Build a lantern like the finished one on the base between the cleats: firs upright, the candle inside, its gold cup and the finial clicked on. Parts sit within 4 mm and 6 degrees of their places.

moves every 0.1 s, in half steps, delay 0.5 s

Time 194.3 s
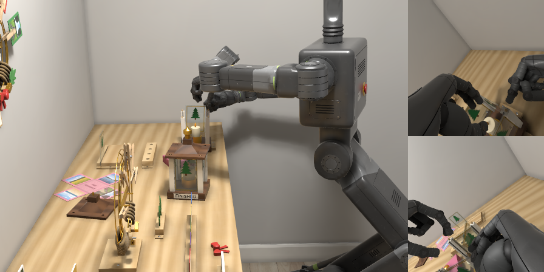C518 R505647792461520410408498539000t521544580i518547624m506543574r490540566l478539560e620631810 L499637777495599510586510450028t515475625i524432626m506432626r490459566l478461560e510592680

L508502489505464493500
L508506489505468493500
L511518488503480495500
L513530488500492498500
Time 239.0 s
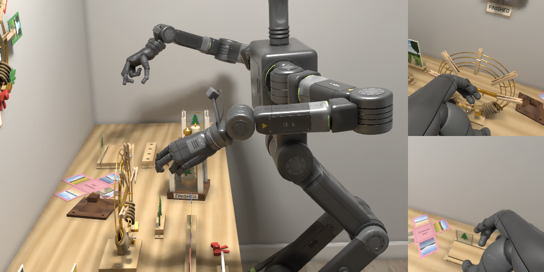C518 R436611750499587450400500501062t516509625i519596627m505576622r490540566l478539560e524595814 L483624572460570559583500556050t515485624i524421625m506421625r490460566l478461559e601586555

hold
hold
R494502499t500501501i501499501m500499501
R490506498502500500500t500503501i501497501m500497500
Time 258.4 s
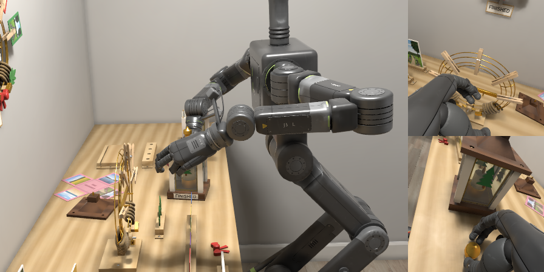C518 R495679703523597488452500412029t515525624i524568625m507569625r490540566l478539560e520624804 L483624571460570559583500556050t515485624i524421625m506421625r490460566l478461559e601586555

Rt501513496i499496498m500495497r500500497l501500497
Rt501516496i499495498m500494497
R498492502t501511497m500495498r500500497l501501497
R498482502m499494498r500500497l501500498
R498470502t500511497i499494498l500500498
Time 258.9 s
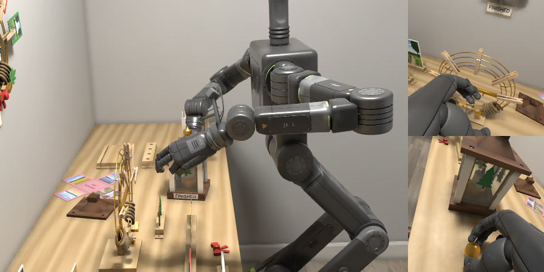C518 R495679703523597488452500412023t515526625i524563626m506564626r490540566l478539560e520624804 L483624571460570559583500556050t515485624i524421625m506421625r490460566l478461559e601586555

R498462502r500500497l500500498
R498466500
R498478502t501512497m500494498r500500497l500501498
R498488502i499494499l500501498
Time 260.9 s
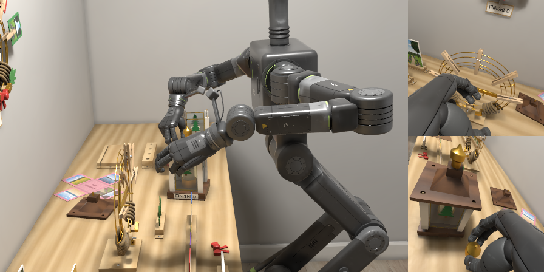C518 R476656697522597486447500415020t515528624i524563625m506564625r490543556l478542551e507619799 L483624571460570559583500556050t515485624i524421625m506421625r490460566l478461559e601586555

R407482455500516502500
R407484453500516502500
R410486451500518502500
R411488447500520502500
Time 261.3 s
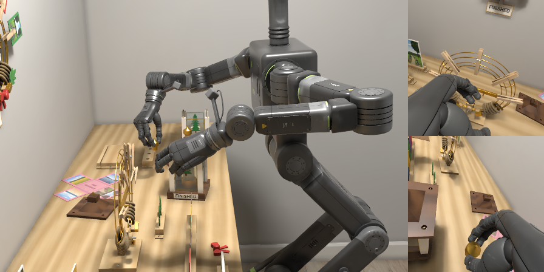C518 R455650689521597484439500421020t515528624i524563625m506564625r490543556l478542551e495619787 L483624571460570559583500556050t515485624i524421625m506421625r490460566l478461559e601586555

R412490440500520502500e462476415
R419494435500522502500e469474412
R425498428499526504500
R436504422499528504500
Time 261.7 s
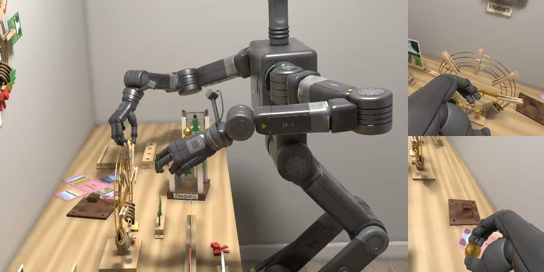C518 R435646678519596482431500428020t515528624i523562625m506564625r490543556l478542551e484617772 L483625571460570559583500556050t515485624i524421625m506421625r490460566l478461559e601586555

R454516413500530502500
R476526407501532504500
R503538413501532504500e509502416
R526548424499528504500e510500441
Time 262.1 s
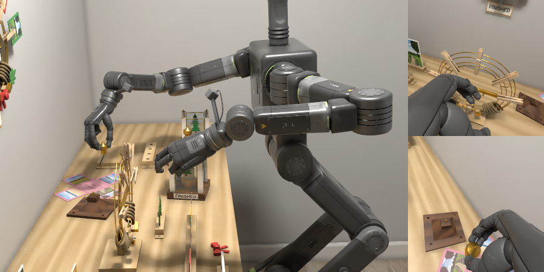C518 R417645664516596479420500440020t515528624i523562625m506563625r490543556l478542551e476613753 L482624571460570559583500556050t515485624i524421625m506421625r490460566l478461559e601586555

R533554447500520502500e507498465
R531552469500512502500e504498480
R519544486e502500490
R509530494e502500492
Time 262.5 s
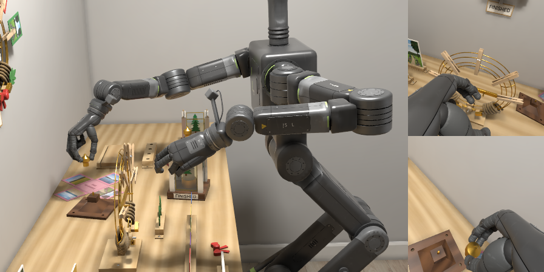C518 R408649644510597477409499459020t515528624i523562625m506563625r490543556l478542551e475610730 L482625571460570559583500556050t515485624i524421625m506421625r490460566l478461559e601586555

R504514501
hold
hold
hold
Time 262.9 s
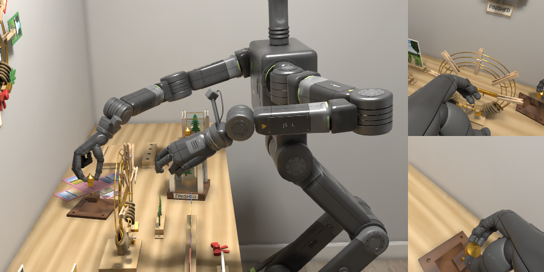C518 R414661634505597476404498471020t515528624i523562625m506563625r490543556l478542551e476610721 L483624571460570559583500556050t515485624i524421625m506421625r490460566l478461559e601586554

hold
hold
R501498504
R503498505
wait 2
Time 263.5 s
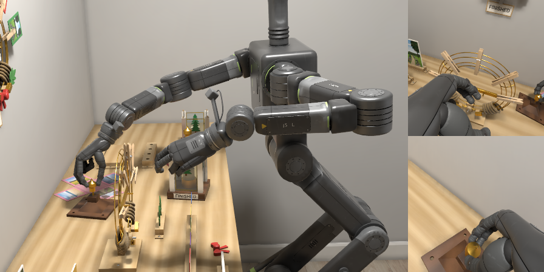C518 R415664633505597475404498471020t515528624i523562625m506563625r490543556l478542551e476610721 L483624571460570559583500556050t515485624i524421625m506421625r490460566l478461559e601586555

hold
R500498500502500500500
R502500500506500501500
R502502500
R500504500502500500500
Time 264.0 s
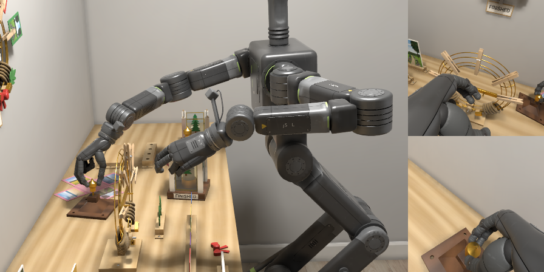C518 R415664634505597475404498471020t515528624i523562625m506563625r490543556l478542551e476610721 L483624571460570559583500556050t515485624i524421625m506421625r490460566l478461559e601586555

R500506502
R502506502
R502506502
R500504502t500516495i500493498
R500502500
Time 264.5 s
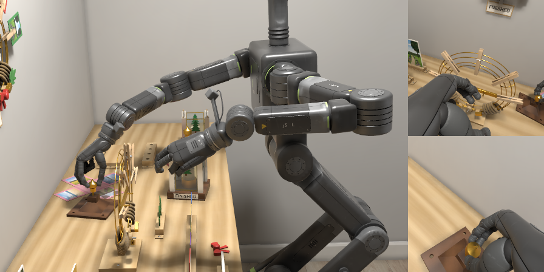C518 R415664633505597478404498471020t515528624i523562625m506563625r490543556l478542551e476609720 L483625571460570559583500556050t515485624i524421625m506421625r490460566l478461559e601586555

hold
R502498502
hold
Rt501520493i498491497m500490496
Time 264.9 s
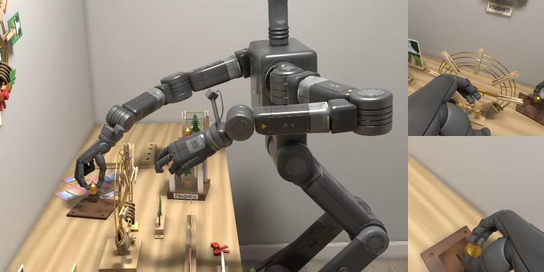C518 R415666633505598478404498471020t515528624i523562625m506563625r490543556l478542551e477610719 L483624571460570559583500556050t515485624i524421625m506421625r490460566l478461559e601586555

Rt503533486i497484494m499484493r500500501l500500501
Rt505540480i496480492m499480490
R502506502t505540480m499479490
R500514502t505540480i496479491m500478489r500500499
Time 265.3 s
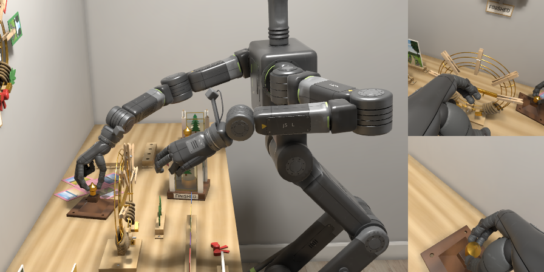C518 R415666633505598478404498471020t515528624i524562625m506564625r490543556l478542551e477611719 L483625571460570559583500556050t515485624i524421625m506421625r490460566l478461559e601586555

R500518502i497478491l500500499
R500526502m504481491
R500534502
R500538502
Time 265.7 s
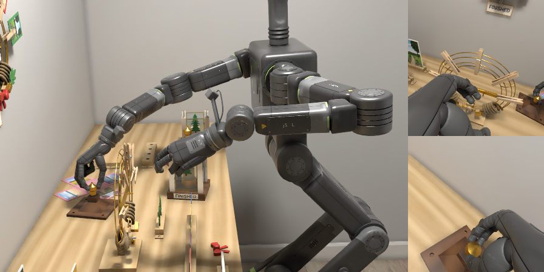C518 R415666633505598478404498471018t515530624i524562625m505564625r490543557l478542551e477611719 L483625571460570559583500556050t515485624i524421625m506421625r490460566l478461559e601586555

R500538498
R500538498
hold
hold
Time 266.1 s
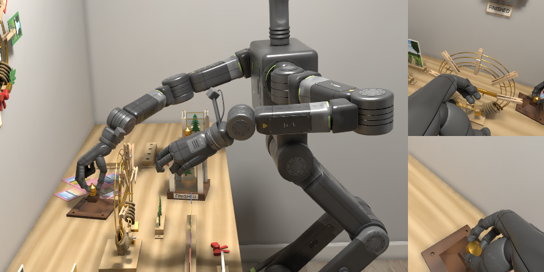C518 R415668633504597478404498471015t516531623i526561625m499560623r490543556l478542551e477612719 L483624572460570559583500556050t515485624i524421625m506421625r490460566l478461559e601586555

R502524498t502538482i492483493m501484493
R502514498t501534485i493485494m501486494
R500506498t500530488i494486495m501487495
R503496496t499528489i496485495m500488496
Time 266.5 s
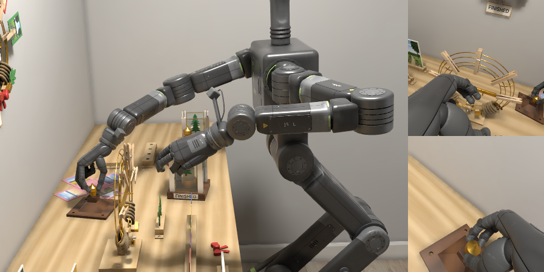C518 R415668634504597478404497471015t519530624i528560625m505560623r490543556l478542551e478612718 L483624572460570559583500556050t515485624i524421625m506421625r490460566l478461559e600586554

R502490500t499526490i496486495m500489496
R502486502t499525491m500489496
R501480504t499524492i496486495
R502478502t499523492
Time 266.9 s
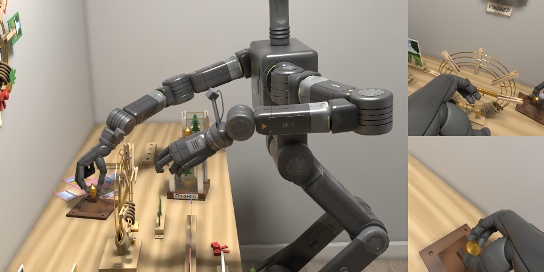C518 R415668634504598478404498471017t519529624i526562625m505561623r490543556l478542551e477612718 L483625571460570559583500556050t515485624i524421625m506421625r490460566l478461559e600586554

R500484502i496487495
Rt500522492
Rm501489496
Rt499522493
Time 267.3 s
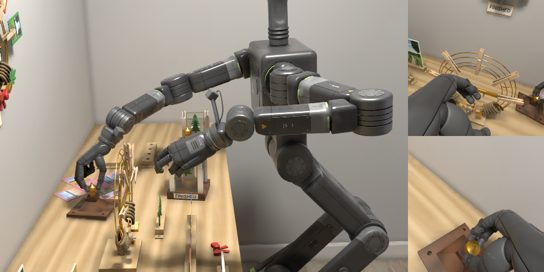C518 R415667633505598479404499471018t519530624i526563626m505562624r490543556l478542551e477611719 L483625571460570559583500556050t515485624i524421625m506421625r490460566l478461559e601586555

R502496502t499521493
R505486507e495486505
R507472516
R519456536500498500500
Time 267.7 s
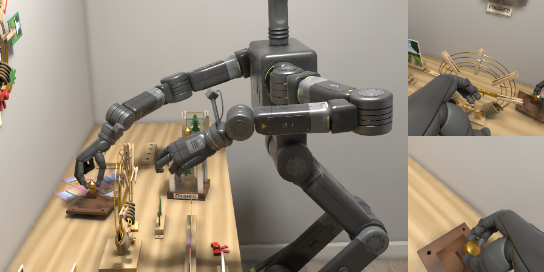C518 R415664633505598478404498471018t519529624i525563626m505562624r490543556l478542551e477610720 L483624571460570559583500556050t515485624i524421625m506421625r490460566l478461559e601586555

R531448559i497488496
R539444579500496500500
R547448589
R549454593500496498500e501478604
